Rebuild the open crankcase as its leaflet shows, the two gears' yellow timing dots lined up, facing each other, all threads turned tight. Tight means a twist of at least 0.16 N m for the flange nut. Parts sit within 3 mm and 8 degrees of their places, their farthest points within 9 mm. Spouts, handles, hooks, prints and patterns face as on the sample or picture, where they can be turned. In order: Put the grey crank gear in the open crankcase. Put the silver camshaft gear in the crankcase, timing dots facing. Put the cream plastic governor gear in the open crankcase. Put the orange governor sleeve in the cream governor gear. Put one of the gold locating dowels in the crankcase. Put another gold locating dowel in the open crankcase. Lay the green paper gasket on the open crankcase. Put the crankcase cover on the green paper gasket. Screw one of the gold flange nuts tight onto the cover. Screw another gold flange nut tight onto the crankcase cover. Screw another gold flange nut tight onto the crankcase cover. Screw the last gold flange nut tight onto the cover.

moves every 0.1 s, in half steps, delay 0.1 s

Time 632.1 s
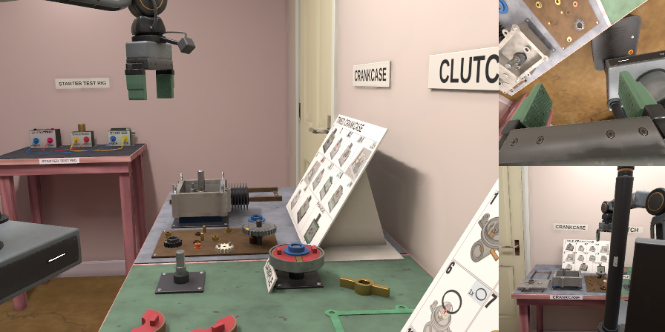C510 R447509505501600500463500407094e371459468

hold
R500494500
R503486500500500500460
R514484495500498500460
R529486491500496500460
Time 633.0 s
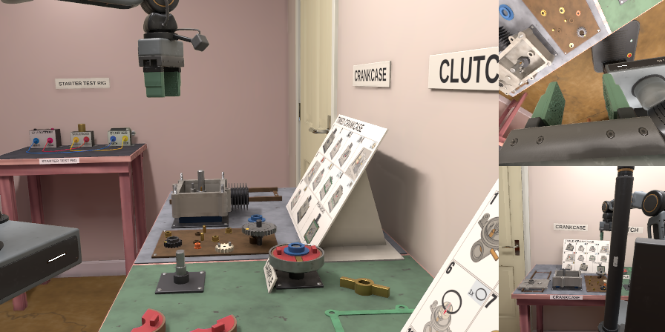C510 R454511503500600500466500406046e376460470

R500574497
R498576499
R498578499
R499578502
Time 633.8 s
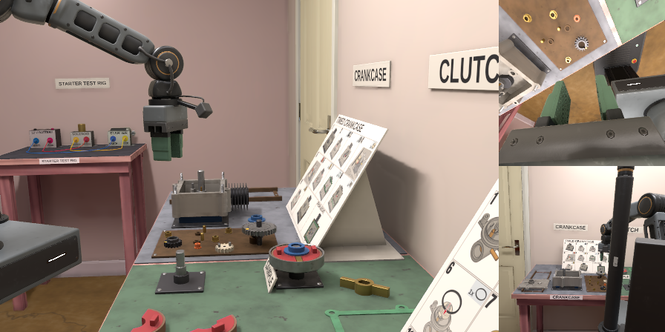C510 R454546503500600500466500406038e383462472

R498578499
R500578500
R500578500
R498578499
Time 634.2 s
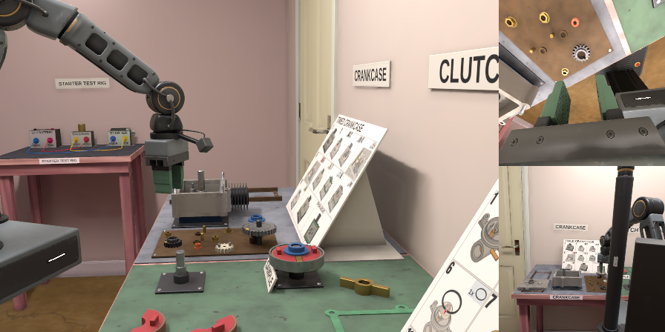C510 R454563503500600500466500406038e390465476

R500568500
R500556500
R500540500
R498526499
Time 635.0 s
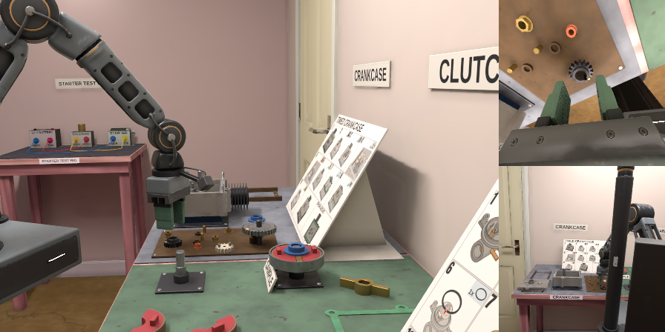C510 R454579503500600500466500406038e398470479

R500500500
R501506498
R503512500
R503522500
R502530501
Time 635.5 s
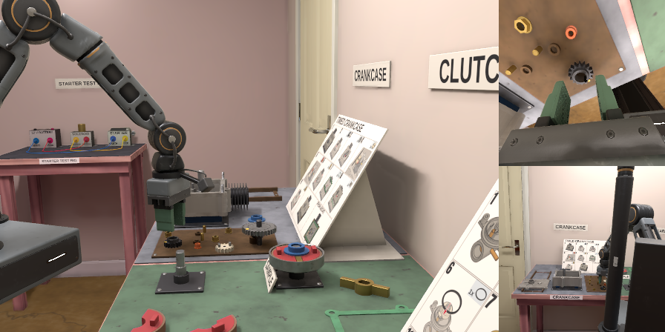C510 R454582503500600500466500406038e400471480

R500528500
R500522500
R500514500
R500508500
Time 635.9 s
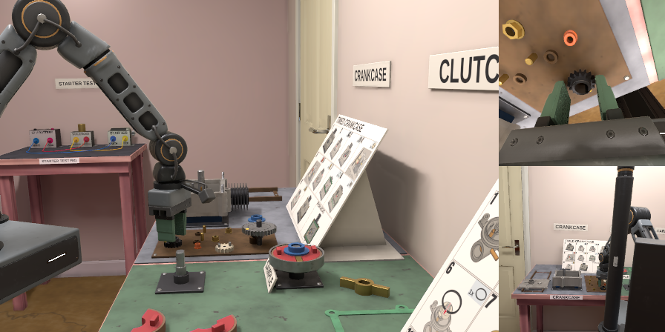C510 R455587503500600500466500406038e403473481

hold
hold
R500500500500500500477
hold
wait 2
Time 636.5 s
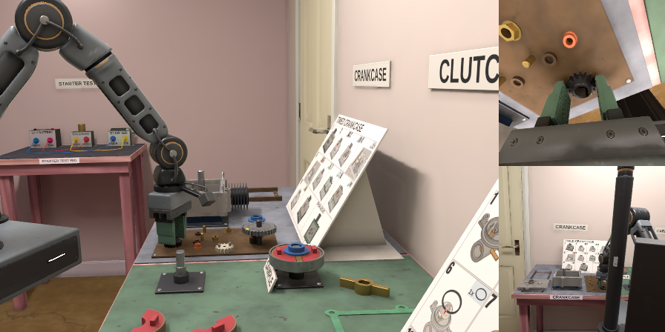C510 R455587503500600500466500406036e403474481

hold
hold
hold
hold
R500492500
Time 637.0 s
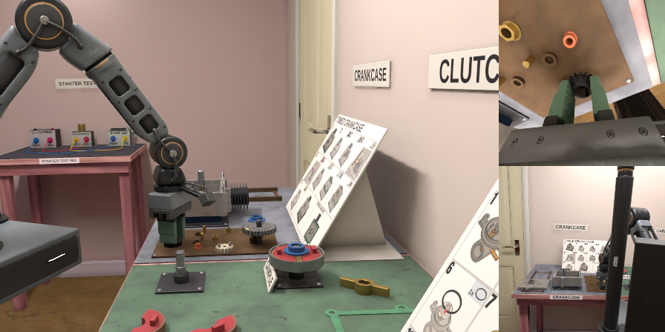C510 R455587503500600500466500406025e403474481

R500482500
R500466500
R500452500
R500432500
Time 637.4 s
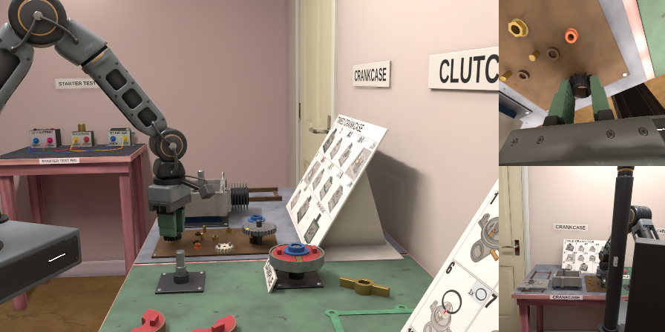C510 R455580503501600500466500406025e399471480

R500418503500498500500
R503410512500492500500
R505410526500486500500
R506422542499478502500
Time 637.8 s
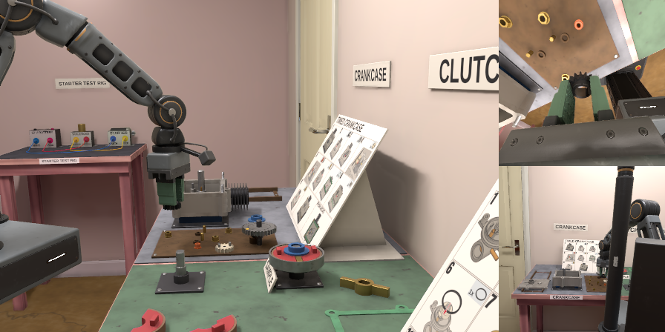C510 R455561506501600500471501404025e390465476

R509440559499468502500
R513462577500458500500
R513480589500450500500
R513492597500446500500
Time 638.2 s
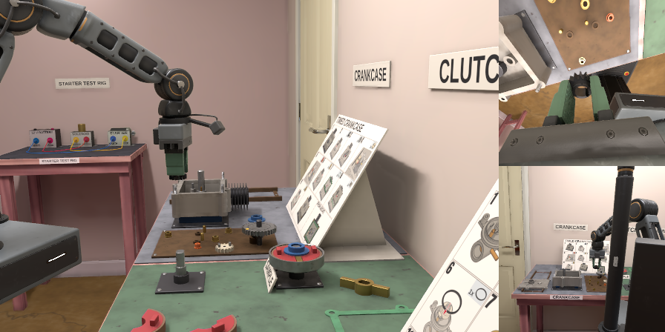C510 R458551525500600499507499400025e391467482

R514500599500446500500
R514502599502446501500
R514500599502444501500
R515500598501446498500
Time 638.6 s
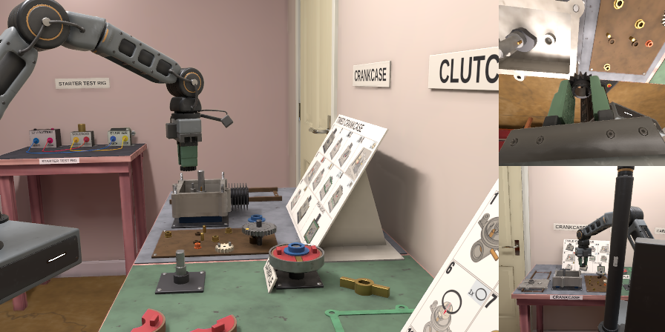C510 R461551547500600499547499412025e398475494

R514502595501448498500
R513502584502452501500
R511502573502460501500
R508504556501470498500
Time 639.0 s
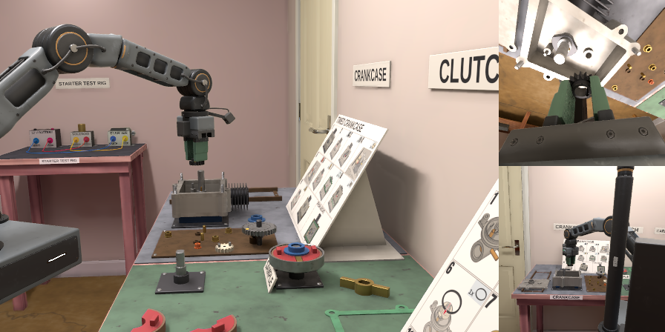C510 R463551565500600500574500433025e403487505

R506508539501478498500
R502514524500486500500
R502516511500494500500
R502512504
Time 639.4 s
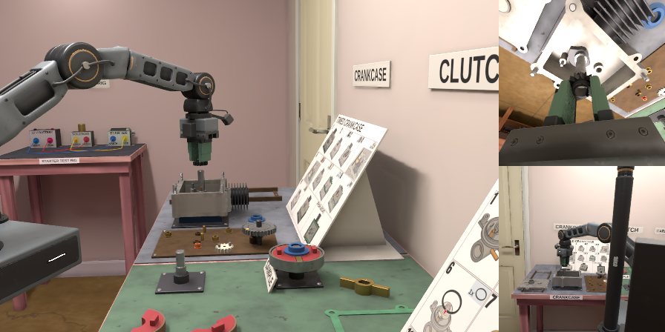C510 R464554569500600500580499440025e405493510

R501508498
hold
hold
hold
R500500500
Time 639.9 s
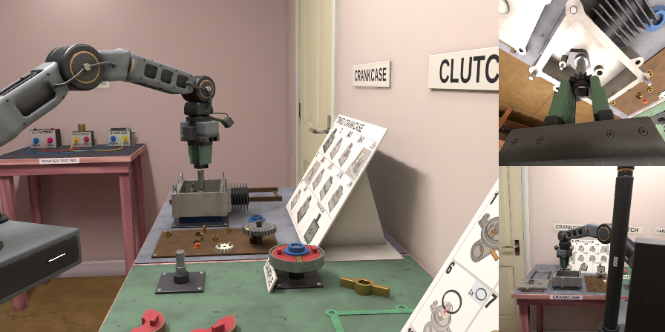C510 R464555569501600500580499439025e405493510

hold
R497504500
R497508500
R498512499
R500514500
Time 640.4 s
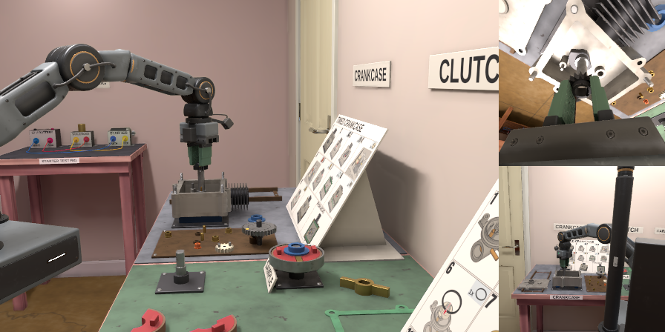C510 R464557569501600500580499439025e405493510

R500518500
R498524499
R498534499
R500540500
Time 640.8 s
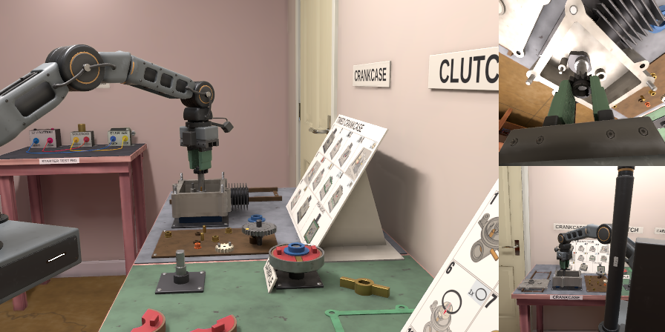C510 R464560569501600500580499439025e406494510

R498544499
R498546499
R498546499
R498546499
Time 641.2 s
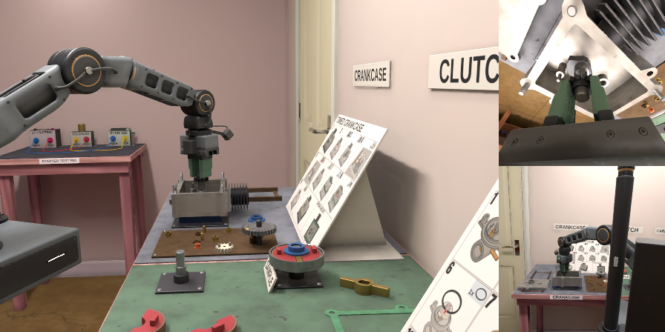C510 R464566569501600500580499439025e406495511

R500544497
R500544497
R498540499
R498534499
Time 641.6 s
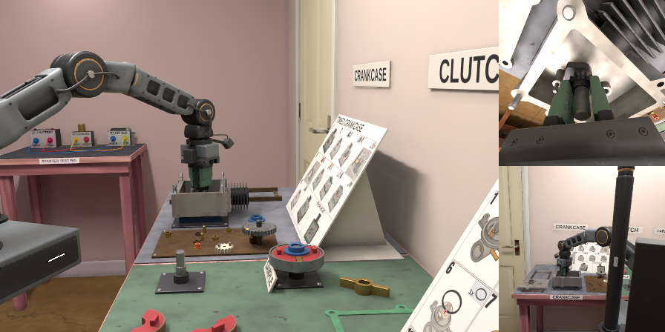C510 R464571569501600501580499439025e407497511

R498530499
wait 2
R498524499
R498516499
R498508499
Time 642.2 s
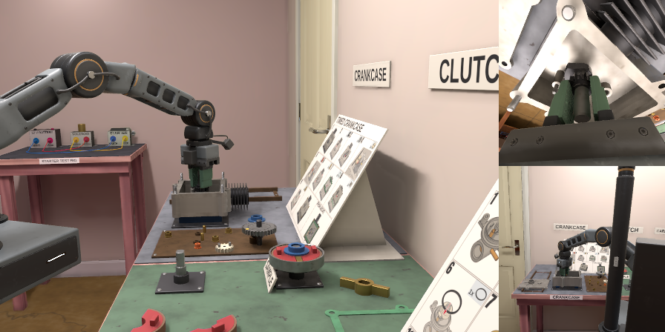C510 R464571569501600501580499439025e407497511

R498504499499500502510
R498502499499500502508
hold
hold
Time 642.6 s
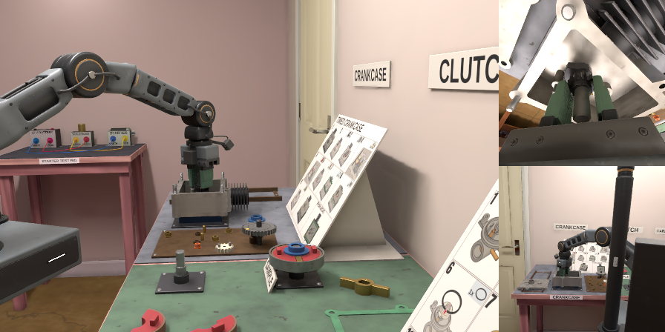C510 R464571569501600500580500440034e407497511

hold
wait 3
R500492500
R500480500
R500462500
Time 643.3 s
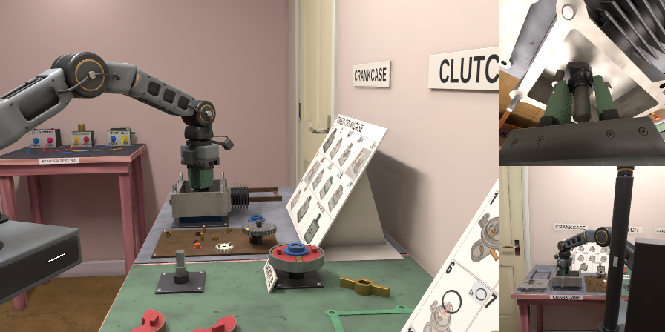C510 R464569569500600500580500440033e407496511

R501448498
R502432497
R506422492500498500493
R513432475500496500500
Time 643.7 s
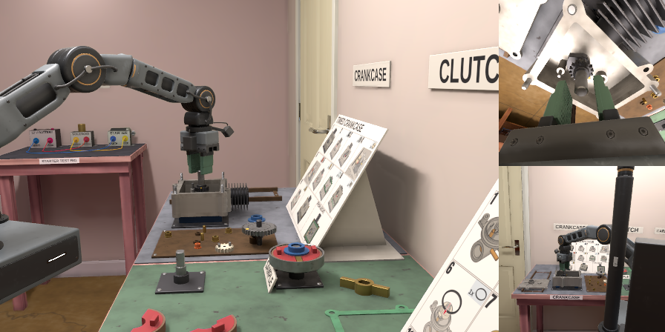C510 R464555569501600500580500440033e405492509

R524450458500494500500
R535472439500492500500
R544488423500490500500
R550496412500488500500
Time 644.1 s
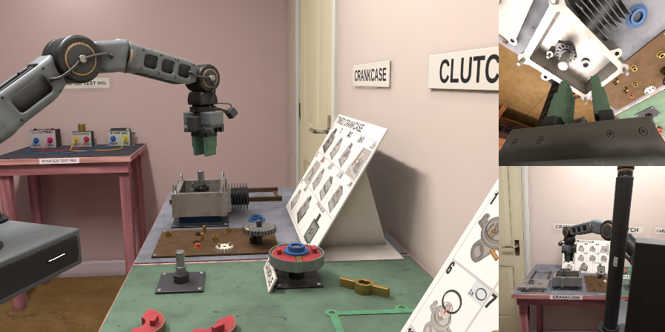C510 R471548556501600500583500445026e407487502

R553500408500486500500
R553502408500486500500
R552500409500488500500
R552498409498488499500
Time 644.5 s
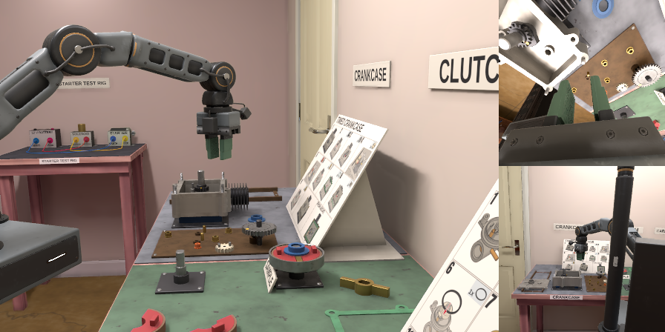C510 R483548535500600501589500454026e411485493

R552500409498486499500
R552504409500486500500
R551510411500488500500
R546524417500490500500
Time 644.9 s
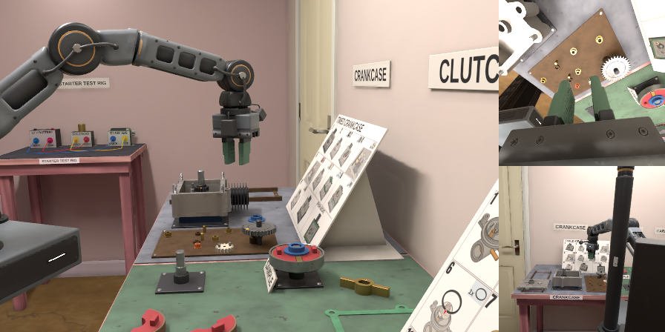C510 R493548518501600501593500462026e416487485

R541542428500490500500
R532556447498492499500
R520564463498496499500
R510560480500498500500
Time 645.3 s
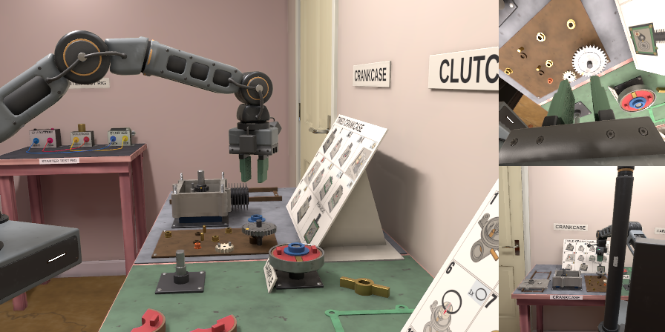C510 R501558504501600500595500468026e422492480

R506554489500498500500
R502540494
R500526497
R500516500
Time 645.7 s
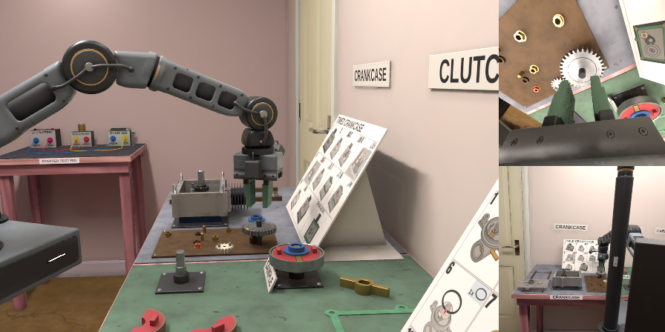C510 R502569501500600500595500469026e424495480

R500510500
hold
R500500500
hold
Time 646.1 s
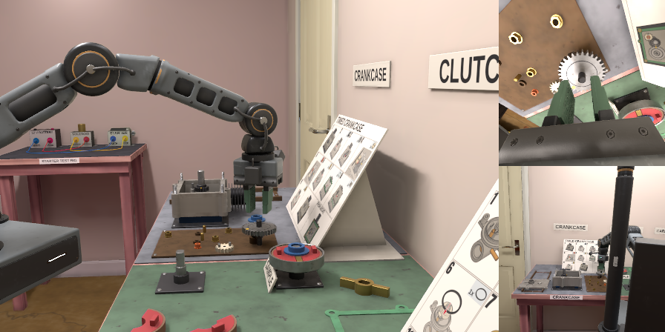C510 R502571501500600500595500469026e424495480

hold
R500504500
R498512499
R498524499
R500530500
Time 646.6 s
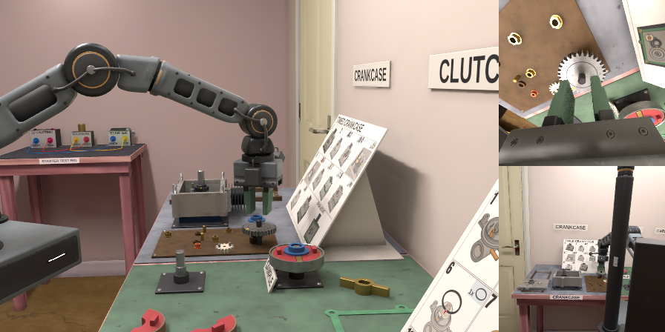C510 R502572501501600500595500469026e425496480

R500528500
R498522499
R498514499
R500508500
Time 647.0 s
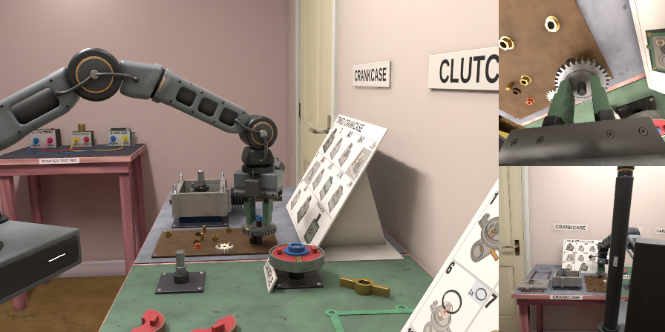C510 R502578501500600500595500469026e426498481

hold
hold
R500498500500500500480
hold
hold
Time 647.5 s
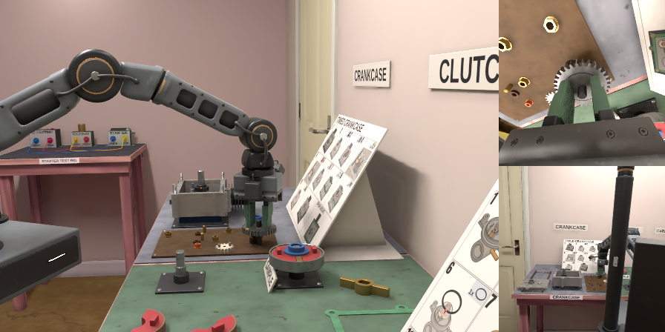C510 R502579501500600500595500469026e426498481

hold
hold
hold
hold
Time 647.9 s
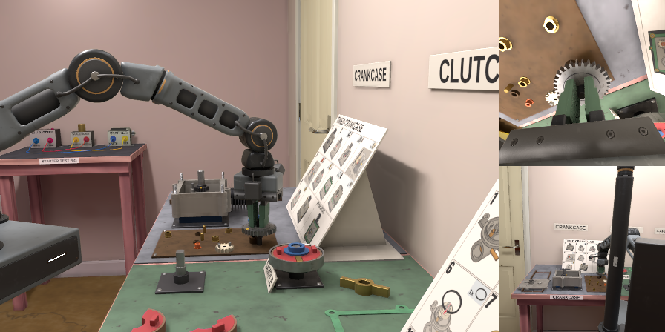C510 R502579501500600500595500469011e426498481

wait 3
R500492500
R500482500
R500462500
R499444502500502500500
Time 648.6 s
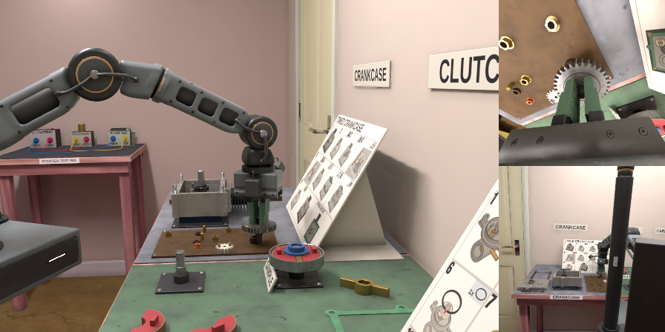C510 R502573501500600500595500469011e425497480

R495426506500508500500
R489418514500518500500
R480424527500530500500
R472440541500544500500
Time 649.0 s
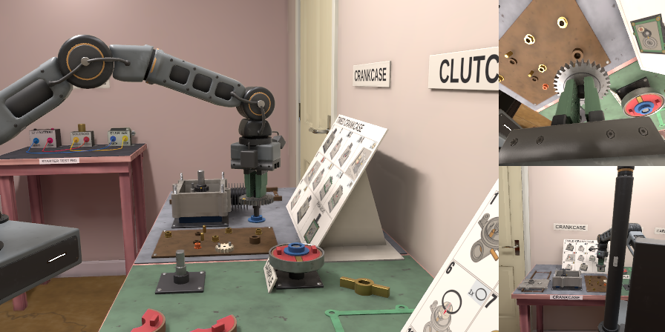C510 R500558505501600500590500456011e420490481

R464460555500558500500
R455478564500570500500
R448492574500582500500
R445496578500588500500
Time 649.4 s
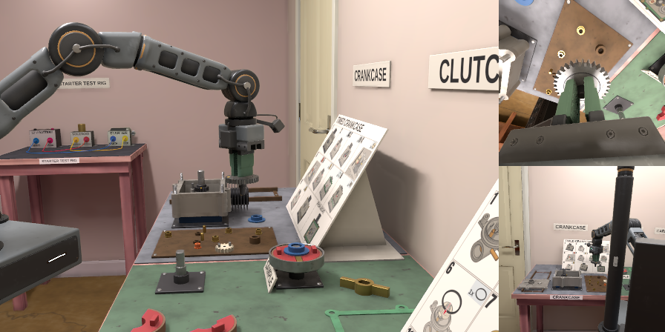C510 R490553519501600500556500417011e414485486

R442498582500590500500
R442498582502592501500
R442498582502592501500
R443498580500590500500
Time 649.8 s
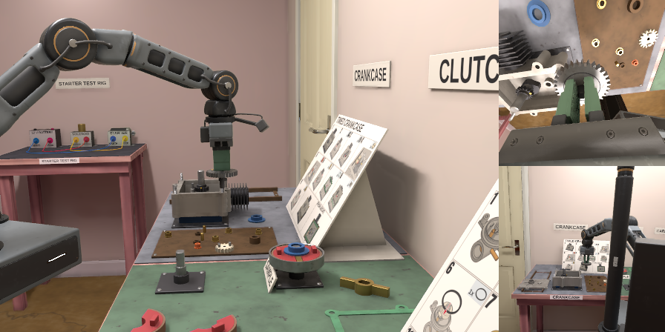C510 R476553539500600500482500402011e408483493

R448498574500582500500
R455500564501572498500
R465510551501560498500
R472522541502546501500
